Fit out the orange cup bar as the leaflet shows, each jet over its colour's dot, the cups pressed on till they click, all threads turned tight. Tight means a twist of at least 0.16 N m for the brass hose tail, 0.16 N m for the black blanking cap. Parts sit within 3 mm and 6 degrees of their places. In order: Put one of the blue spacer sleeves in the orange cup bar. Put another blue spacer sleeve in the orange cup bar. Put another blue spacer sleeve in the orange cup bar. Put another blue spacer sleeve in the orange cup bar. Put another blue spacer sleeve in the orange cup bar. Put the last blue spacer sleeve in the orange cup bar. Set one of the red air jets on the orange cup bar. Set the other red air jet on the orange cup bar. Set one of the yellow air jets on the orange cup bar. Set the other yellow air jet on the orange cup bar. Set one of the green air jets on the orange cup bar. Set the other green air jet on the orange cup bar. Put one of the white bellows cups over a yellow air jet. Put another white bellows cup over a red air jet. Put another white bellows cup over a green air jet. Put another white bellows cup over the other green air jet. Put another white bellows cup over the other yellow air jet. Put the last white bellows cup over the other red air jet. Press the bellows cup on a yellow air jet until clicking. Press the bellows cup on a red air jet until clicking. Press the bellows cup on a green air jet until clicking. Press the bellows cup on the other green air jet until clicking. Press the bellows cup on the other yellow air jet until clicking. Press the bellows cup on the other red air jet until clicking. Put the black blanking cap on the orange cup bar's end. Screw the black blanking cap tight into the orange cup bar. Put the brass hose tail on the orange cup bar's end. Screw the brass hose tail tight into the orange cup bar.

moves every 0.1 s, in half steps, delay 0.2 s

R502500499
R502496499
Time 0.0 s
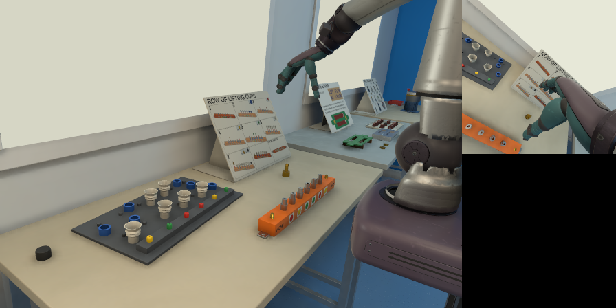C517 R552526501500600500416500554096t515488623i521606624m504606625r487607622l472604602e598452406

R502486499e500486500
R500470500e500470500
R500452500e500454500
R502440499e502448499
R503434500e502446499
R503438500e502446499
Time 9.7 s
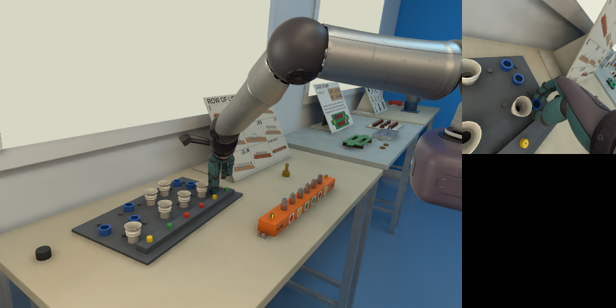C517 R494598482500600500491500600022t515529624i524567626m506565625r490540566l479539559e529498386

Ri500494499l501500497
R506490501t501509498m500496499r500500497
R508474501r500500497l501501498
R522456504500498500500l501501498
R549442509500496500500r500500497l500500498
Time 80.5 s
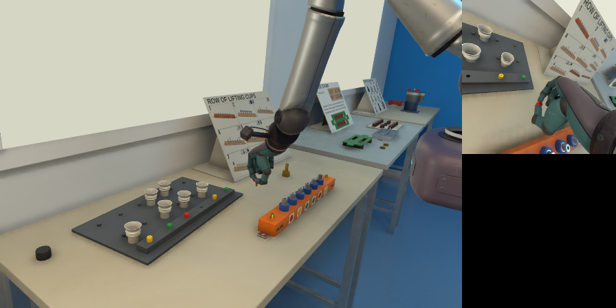C517 R527586468500600500461500592002t517534606i518557608m507544567r490542560l478540555e553450423

R627486556
R627484556
R622486555
R614490551
R587500538
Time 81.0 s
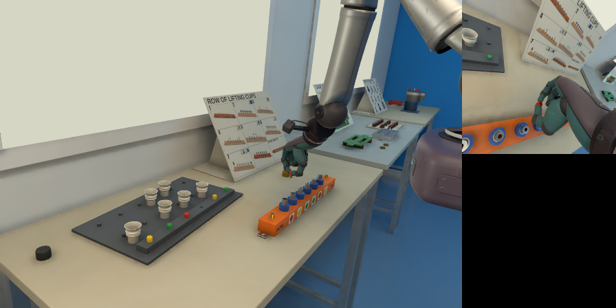C517 R553583480500600500461500592002t517534606i518557608m507544567r490542560l478540555e573445442

R558510525
R530512510
R512508503
hold
hold
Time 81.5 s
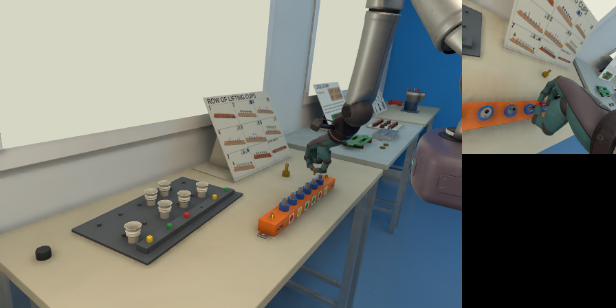C517 R570584487500600500461500592002t517534606i518557608m507544567r490542560l478540555e588445451

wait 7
R500500497
R499502498
R496506498
R497508500
R499510498
R502508499
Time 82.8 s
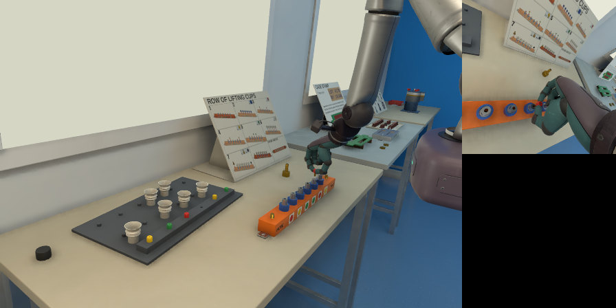C517 R570585487500600500461500592002t517534606i518557608m507544567r490542560l478540555e588446452

R502506499
R502504499
R502504499
R502504499
R502506499
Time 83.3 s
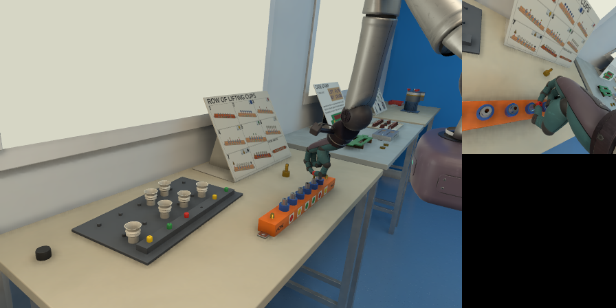C517 R569587488500600500461500592002t517534606i518557608m507544567r490542560l478540555e587448453

R502508499
R502512499
R502512499
hold
hold
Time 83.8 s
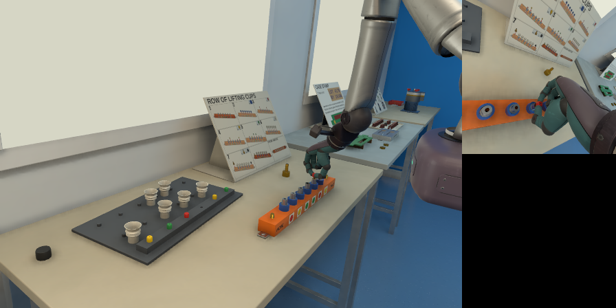C517 R570588487500600500461500592002t517534606i518557608m507544567r490542560l478540555e586449454

hold
hold
Rt500501500i500499499
Rt499500500i500499500
R502500499500498500500t500498500i500502500
Rt500495500i499504500
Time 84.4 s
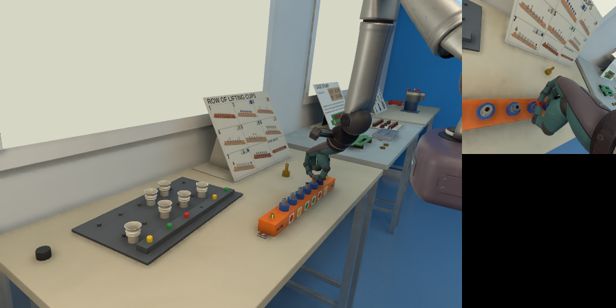C517 R570589487500600500461500592002t517534606i518557608m507544567r490542560l478540555e586450455

R502498499t500493501i499508499m500500502r500500502l500500501
R500492497500498500500t500496500i499507500m500499504l500500502
R498478497t500499500i499504500m500499505
R492462493500498500500m500500504r500500502l500500502
R466452478500496500500r500500502
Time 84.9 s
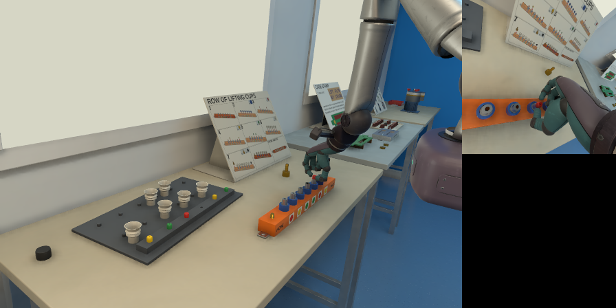C517 R570589488500600500460500592012t517527607i518565607m507544569r490541561l478540556e586450455

R437450462500494500500m500500502r500500502
R407466444500492500500r500500502l501500501
R390484434500492500500
R384502429500492500500r500499501
R381508428500494500500r500499501l500499501
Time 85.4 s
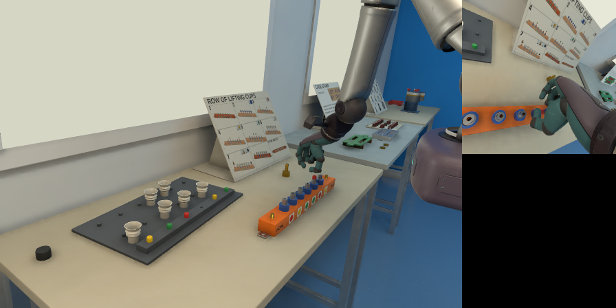C517 R561581483500600500457500590012t517528606i517566608m507543574r490541564l478540558e582443445

R381512428500494500500
R383512427500492500500
R383512427500492500500l501500501
R381512428501492502500e429524413
R382512430501492502500
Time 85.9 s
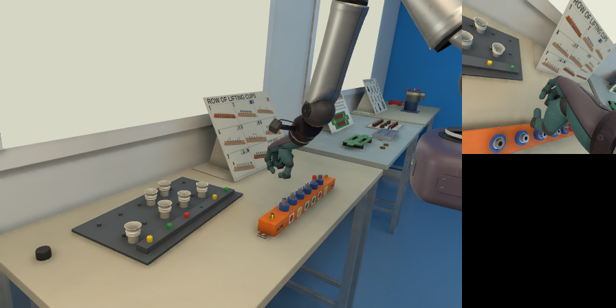C517 R536582468501600500453500588012t517528606i517566608m507543574r490540566l478539559e563445429

R382512430500492500500
R382512430500492500500
R383512432500494500500
R394510436500494500500
R407510444500494500500
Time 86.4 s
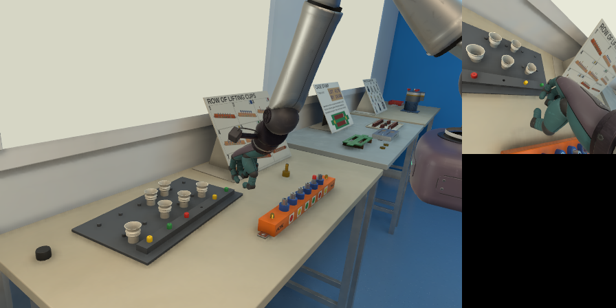C517 R511585453501600500448500585012t517528606i517566608m507543574r490540566l479539560e549451409

R415510448500494503500
R413510449500494503500e471628304
R412510448500494503500
R427512454
R453514470
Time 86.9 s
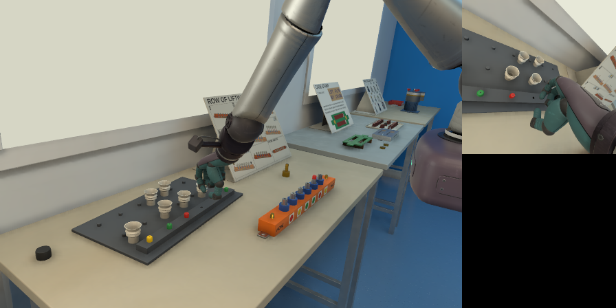C517 R490588441501600499444501583012t517528606i517566608m507543574r490540566l479539560e539466377

R479512488
hold
hold
hold
hold
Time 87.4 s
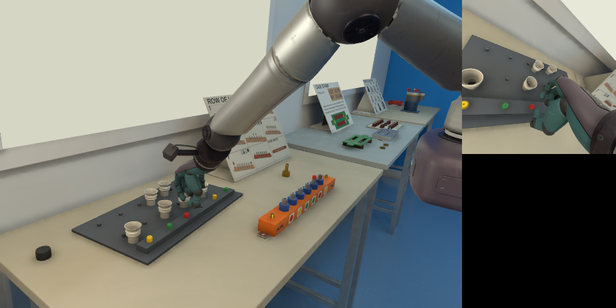C517 R480591435500600500443501582012t517528606i517566608m507543574r490540566l479539560e538483359

hold
hold
hold
hold
R505498504
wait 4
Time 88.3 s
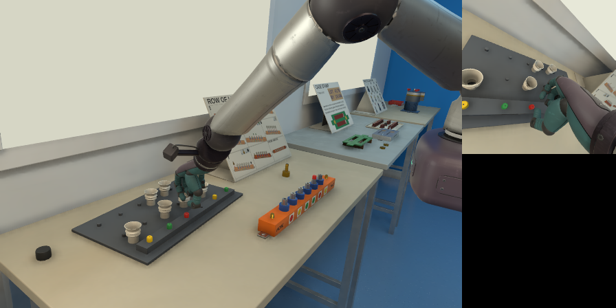C517 R480591435500600500443500582012t517528606i517566608m507543574r490540566l479539560e538483359

R504512502
R504528502
R504544502
R503548500500498500500
R504536502
R503520500t501505500i501495500
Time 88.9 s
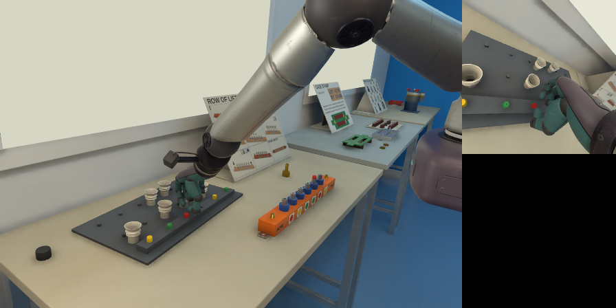C517 R480596435500600500442500582012t517528606i517566608m507543574r490540566l479539560e537484361

R503506500
R503502500t500504500
Rt500502500i500495500
Ri500495500
Rt500502500i500495500
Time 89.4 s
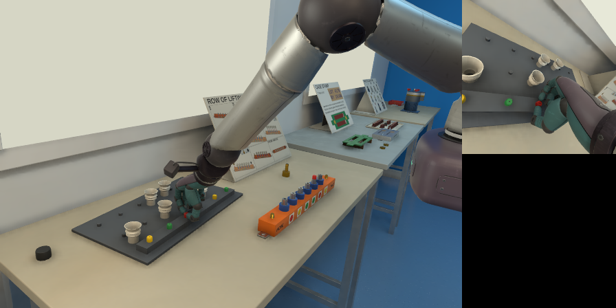C517 R480600435500600500442500581005t518533606i518561608m507543574r490540566l479539560e535486364

Rt500499500i500499500
Rt500501498i500498498m500500499r500500499l500500499
Rt500503498m500500497r500500497l500500497
Ri501496498
Rt500503499m500500497r500500497l501500497
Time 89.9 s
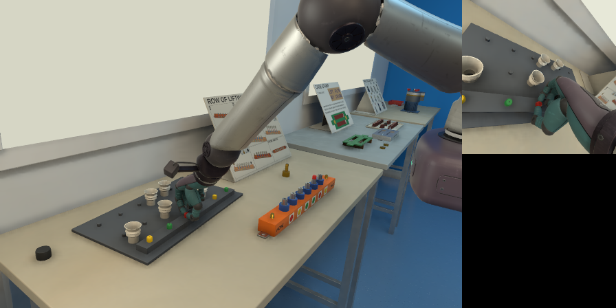C517 R480600436500600500442500581002t518533606i518557607m507543574r490540565l479539559e535486364

R503496500m500500497r500500497l501501498
R503494500t500503499m500500497l501501498
R503484500m500500497r500500497l500500498
R504468502e508490484
R518454504500498500500m500500497r500501498l500500498e511458502
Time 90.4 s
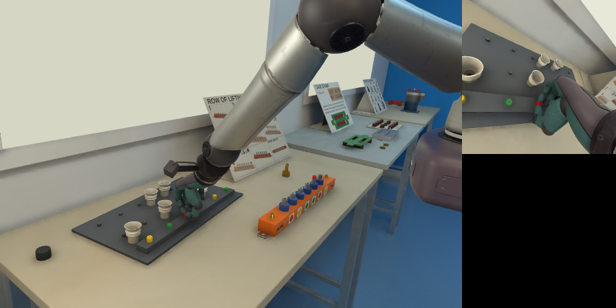C517 R480599436500600500442500581001t517534606i519557608m507543569r490540561l479540555e535486364

R544450510e514400557
R573454516e521350641
R589462520500496500500t501503499m500501499r500501499l500501499e532346687
R590470518e542378680
R596476517500494500500e547414649
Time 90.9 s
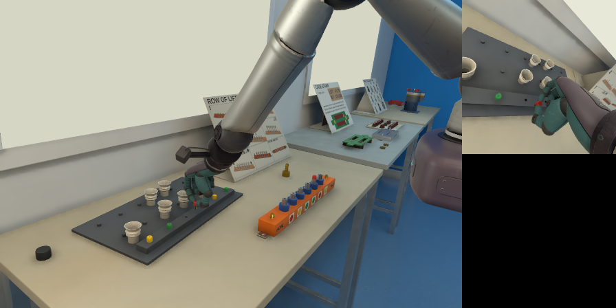C517 R488591437500600500442500581001t517534606i519557608m507543565r490541559l479540553e537472372

R608478515500494500500e552434626
R621478520500494500500e555444613
R629478525498494501500e559452605
R629478525498494501500
R629480525498494501500
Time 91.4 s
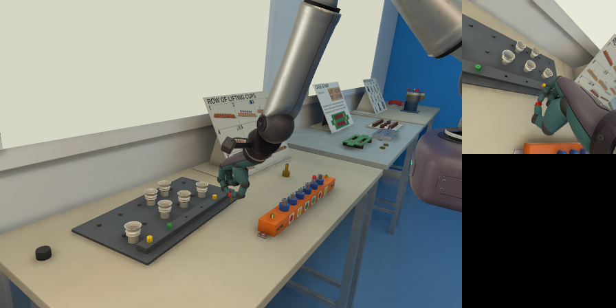C517 R509586442501600501439500579002t518534606i519557608m507544565r490542558l478541552e547451404

R626482524500494500500
R621484523500494500500
R597492518
R567506511
R536512506497498500500
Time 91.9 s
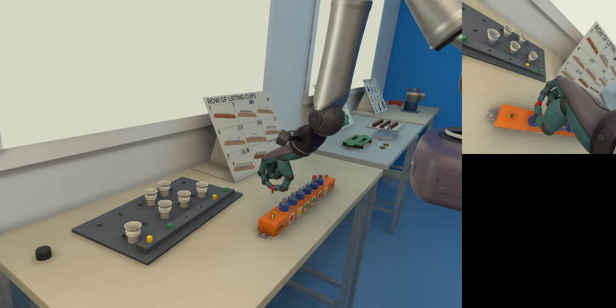C517 R535582447500600501435499576002t518534606i519557608m507544565r490542558l478541552e560444422

hold
R507504500
R504500499
hold
hold
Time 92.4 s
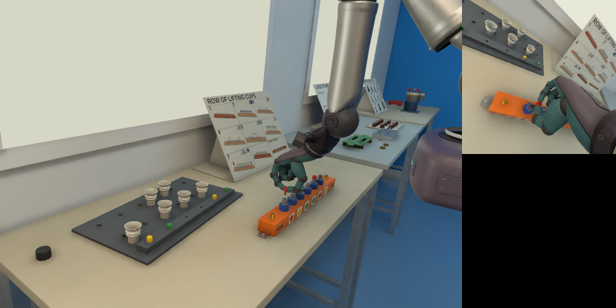C517 R542584448500600500434500575002t518534606i519557608m507544565r490542558l478541552e563445429

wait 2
R503500500
R502504499
R502506499
R500510500
R500510500
R503508500
R503506500
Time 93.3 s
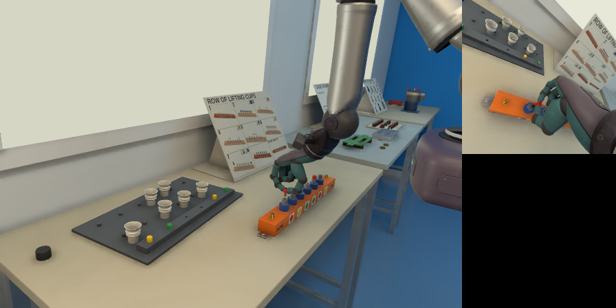C517 R542585448500600500434500575002t518534606i519557608m507544565r490542558l478541552e562446429

R503504500
R502504499
R502504499
R502506499
R503508500
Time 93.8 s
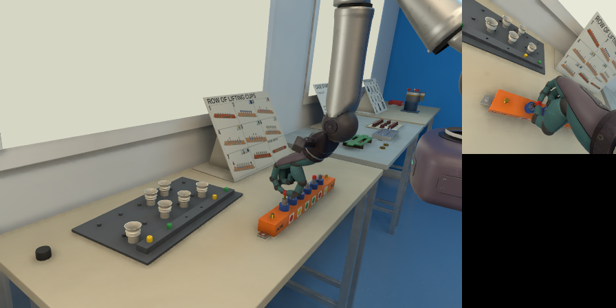C517 R542587448500600500434500575002t518534606i519557608m507544565r490542558l478541552e561447430

R503512500
R503512500
hold
hold
hold
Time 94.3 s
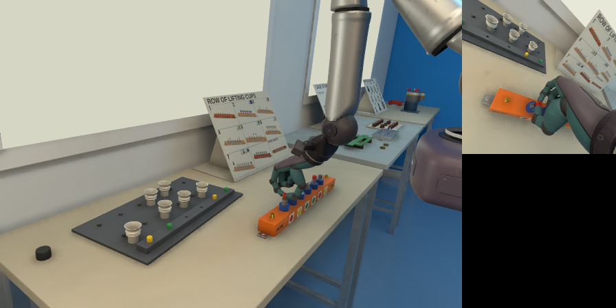C517 R542589448500600500434500575002t518534606i519557608m507544565r490542558l478541552e559449431

hold
hold
hold
R502500499
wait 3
Rt500502499i500498499
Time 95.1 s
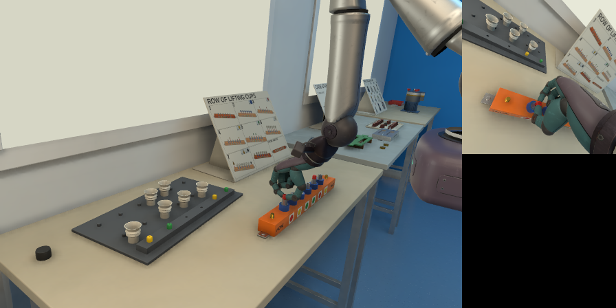C517 R541589448500600500434500575002t518534606i519557608m507544565r490542558l478541552e559450432

Rt500501500i500499500
Rt500498500i500502500
R502500499500498500500t500496501i500504500
R502498499t500493501i499507499m500500501r500500501l500500501
R503494500t500495500i499507500m500499505r500500502l501498503
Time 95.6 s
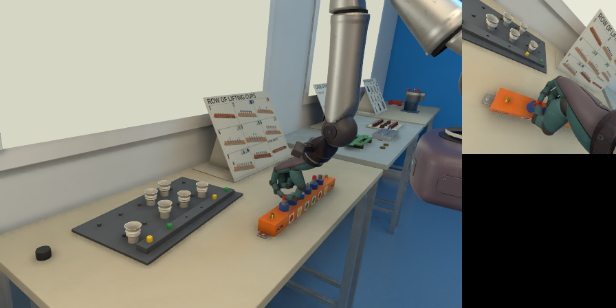C517 R541589448500600500434500575003t518533606i518558608m507544565r490542558l478541552e559450432

R501480502t499498499i499504500m500500506
R495466504500504500500m499500506r500497504l500499502
R472456513501514502500t500501500m499500505r500497504l500500502
R445458520503526500500l500500502
R416474531500536500500m500500502r500500502
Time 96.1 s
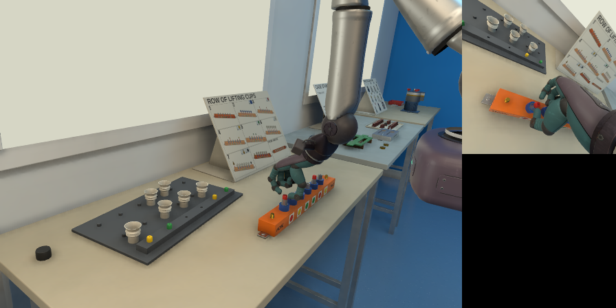C517 R541587448500600500434501575012t517528606i517566608m507544571r490541561l479539555e561447430

R399492534500540500500l500500502
R393508536500540500500r500501501
R397516535500540500500r500501501l500500502
R417516528500532500500r500501501
R437510519501524502500r500501501
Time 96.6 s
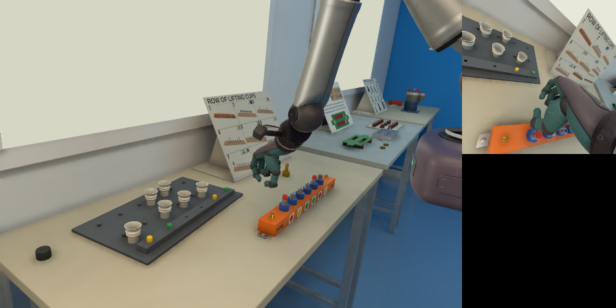C517 R525583454501600500453500589011t518528607i517566608m506543574r490539564l478539558e554446414

R458504513501516502500e456556409
R467502512501512502500e470544438
R469504512501512502500e485522493
R469506512501512502500e499504540
R471508511501512502500
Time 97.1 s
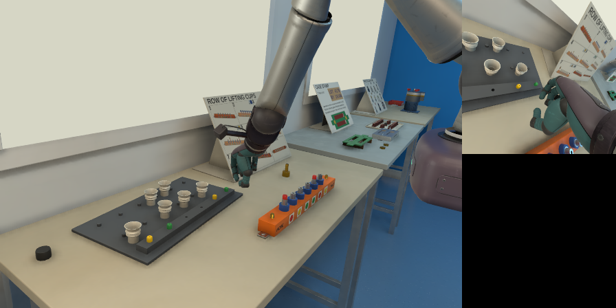C517 R511585459501600500469500595011t518528606i517566608m506543574r490540566l478539559e542458392

R466508515500514500500
R448514520500522500500
R440518524498524501500
R451524521498520501500
R471520511498512501500
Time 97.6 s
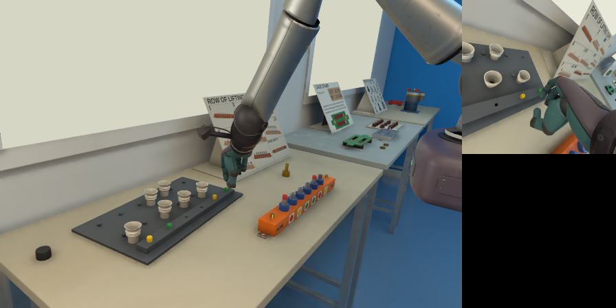C517 R503587461500600501479499598011t518528606i517566608m506543574r490540566l478539559e542459403

R488512504
hold
hold
hold
hold
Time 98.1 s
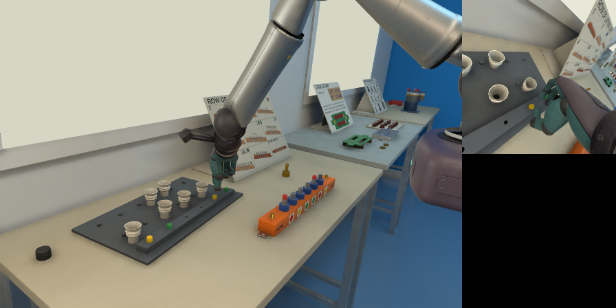C517 R496591464500600500488500599011t518528606i517566608m506543574r490540566l478539559e540464410

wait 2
R503514500
R504530502
R502544503
R501548502e477544492
R503536500
R502522499t500505500i501495500
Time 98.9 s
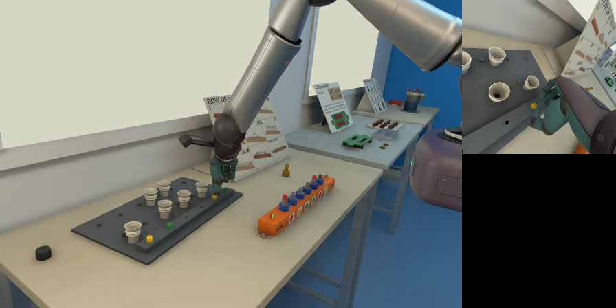C517 R496595464500600500488500599011t518528606i517566608m506543574r490540566l478539559e539467410

hold
R503502500500498500500i501495500
Ri500495500
Rt500501500i500495500
Rt500502500i500495500
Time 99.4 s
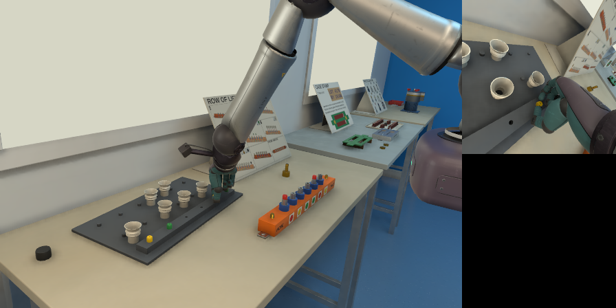C517 R496600464500600500488500599005t518533607i518561608m506543574r490540566l478539559e536471409

Rt500499499i500499499
Rt500501498i500498498m500500499r500500499l501500499
Rt501502498m500500497r500500497l501500497
Rt501504499i501497499
Rt500503499m500500497r500500497
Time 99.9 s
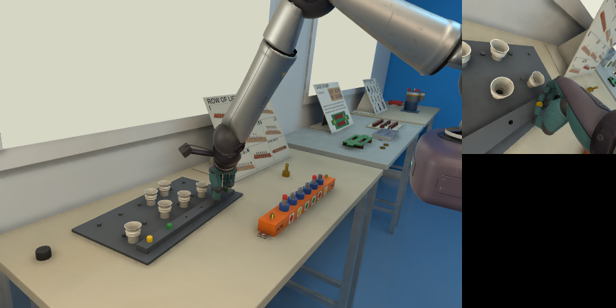C517 R496600464500600500487500599003t517533606i518558607m506543574r490541565l478539559e536471409

R503496500i501496499m500500497r500500497l500500498
R503494500t500503499m500500497l500500498
R503484500m500500497r499500497l500501498
R503470500m500500497l500501498
R520454507
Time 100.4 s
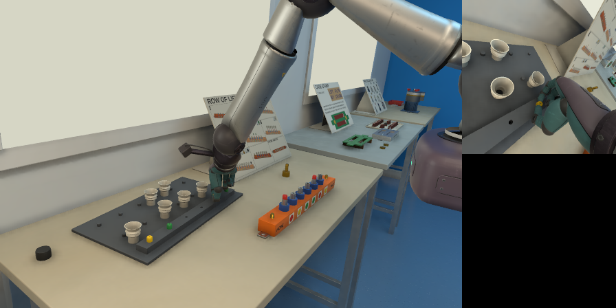C517 R496600464500600500487500599001t518534606i519557608m506544569r491540561l479539555e536471409

R549446519500498500500i500496498m500501498r500501498l500501498
R582450534500496500500
R606464544500494500500e511466465
R615478545
R611488540499496498500
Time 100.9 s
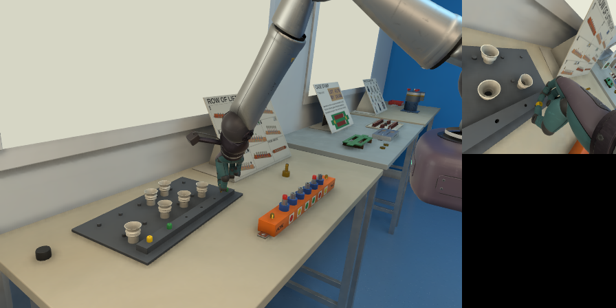C517 R502592467500600500486500599002t518534606i518557608m506544565r490541558l478541552e540463409

R604490538e450592363
R604486541500496500500e448624367
R609480544503494500500e459626406
R615474552e472606461
R622478555501494502500e477588502
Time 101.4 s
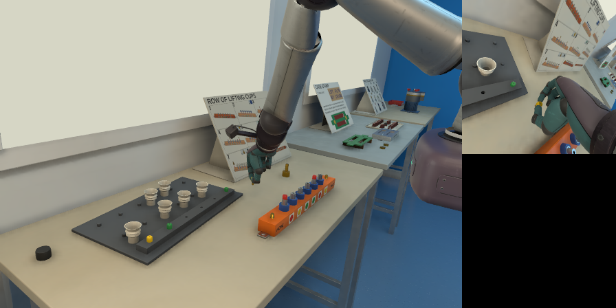C517 R527589476501600499483501599002t518534606i518557608m506545565r490541557l478541552e533478385

R624480555501494502500e482576536
R625484553501492502500
R627484551
R628484550500494500500
R623486549500494500500
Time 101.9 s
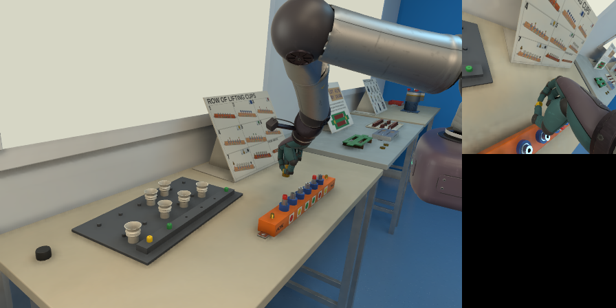C517 R549585486500600500479500598002t518534606i518557608m506545565r490541557l478541552e529492388

R616490547500494500500
R590500536
R561510522
R533514511
hold
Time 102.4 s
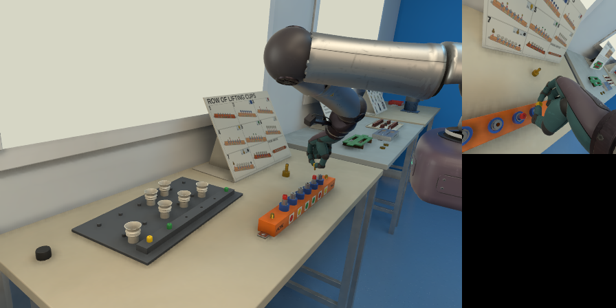C517 R573582496500600500475500597002t518534606i518557608m506545565r490541557l478541552e529501408

hold
hold
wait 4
R502502499
R502506499
R502510499
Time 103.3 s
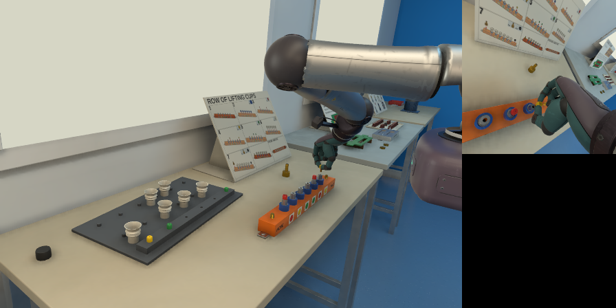C517 R577584498500600500475500597002t518534606i518557608m506545565r490541557l478541552e530503412

R502510499
R503508500
R503506500
R503506500
hold
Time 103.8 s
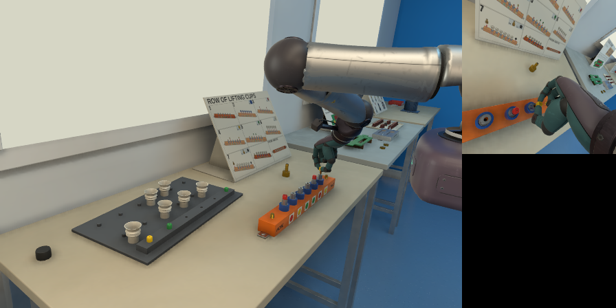C517 R577586497500600500475500597002t518534606i518557608m506545565r490541557l478541552e530505412

R502504499
R502504499
R502508499
R502512499
R503514500
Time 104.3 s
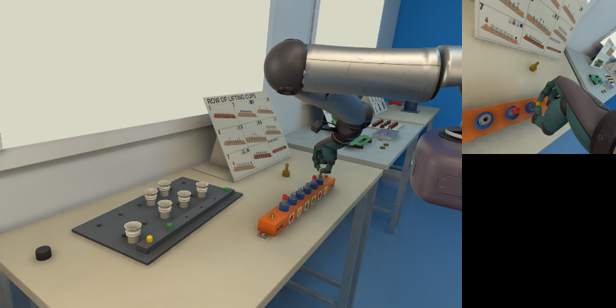C517 R577587497500600500475500597002t518534606i518557608m506545565r490541557l478541552e530505412

hold
hold
hold
R502500499
hold
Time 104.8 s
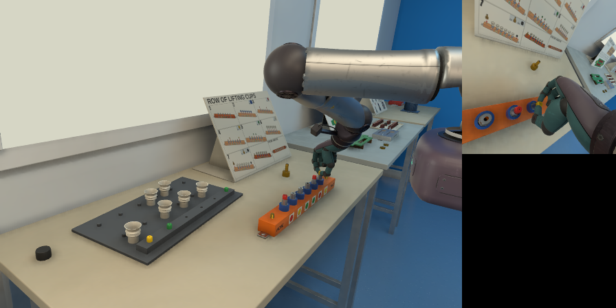C517 R577589497500600500475500597002t518534606i518557608m506545565r490541557l478541552e530507413

hold
R502498499500498500500t500501500i500497499r500501500
Rt500501500i500499500r500501500
Rt500498500i500502500r500499500
R503500500500498500500t500495501i499504500r500499500
R503498500t500493499i499508499m500500502r500499502l500499501
R503494500500498500500t500495500m500499505r500500504l500500503
R503482500t500499500m500500506r500499504l500499503
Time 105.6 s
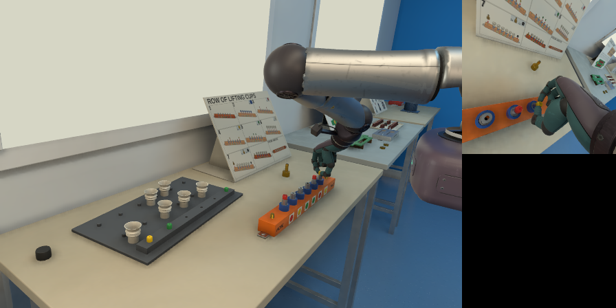C517 R577589497500600500474500596005t518532607i518559608m506545565r490541557l478541552e530507413

R503468500i500501500m500500506r500498503
R502444499m500500504r500499503l500500502
R502422499m500500502l500500502
R502402499m500500501r500500502e502430486
R503392500498502501500m500500501r500500502l500500502e503424483
